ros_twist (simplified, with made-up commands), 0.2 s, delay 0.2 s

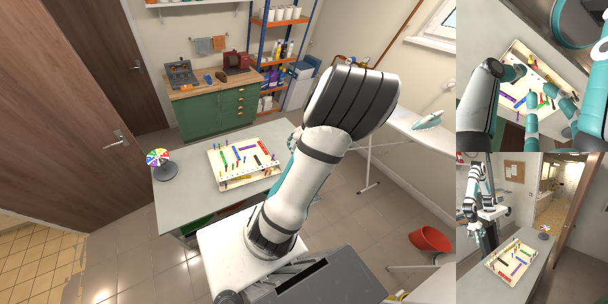R 340 -372 322, -1 0 -100, 27 96 0, 34, tips 0 -25 147, 113 -37 129, 15 20 147, -15 20 146, -113 -37 129. Base. Camera 11 155 933, 58 -24 -78, -39 -92 0

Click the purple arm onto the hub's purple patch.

twist: {linear: {x: 0.225, y: 0.082, z: -0.165}, angular: {x: -0.01, y: 0.00, z: -0.87}}
gripper: {position: 0.034}
thumb: {thumb_x: 0.000, thumb_y: 0.000, thumb_z: 0.000}
index: {index_x: 0.000, index_y: 0.000, index_z: 0.000}
middle: {middle_x: 0.000, middle_y: 0.000, middle_z: 0.000}
ring: {ring_x: 0.000, ring_y: 0.000, ring_z: 0.000}
little: {little_x: 0.000, little_y: 0.000, little_z: 0.000}
cmd_vel: {linear: {x: 0.000, y: 0.000}, angular: {z: 0.00}}
